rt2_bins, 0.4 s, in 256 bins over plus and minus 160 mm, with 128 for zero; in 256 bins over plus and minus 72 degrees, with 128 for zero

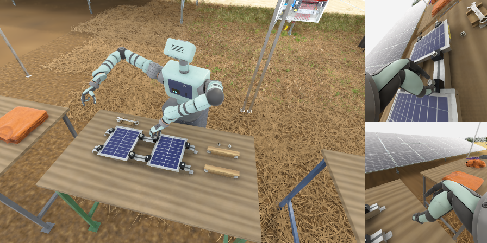R 517 -472 190, 49 50 -71, 71 -70 -1, 35, tips 13 7 105, 13 71 105, 5 36 62. L 476 14 79, 4 -3 -100, -77 63 -5, 12, tips 12 -22 104, 14 -56 106, 5 -38 57. Base. Camera 1089 499 966, -65 -31 -70, -46 89 3

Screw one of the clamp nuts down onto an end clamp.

0 128 128 128 128 128 128 145 128 128 128 128 128 128 128 128 128 128 128 129 128 128 151 215 128 128 128 127 128 127 128 128 129 128 128 128
